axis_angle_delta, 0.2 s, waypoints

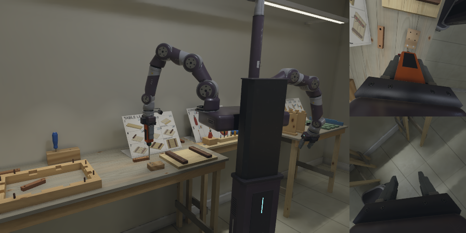R 142 -630 897, 45 -12 -88, -26 -96 0, 55. L 264 455 1025, 0 -2 -100, -97 -23 0, 46. Base. Camera -1053 763 1414, 92 -33 -20, -33 -94 2

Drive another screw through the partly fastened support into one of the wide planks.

right position: 0.0 0.0 0.0
left position: 0.1 0.0 -0.1; rotation: 0.89 -0.36 -0.27 0.1; gripper: 3.6
base: 0.0 0.0 0.0
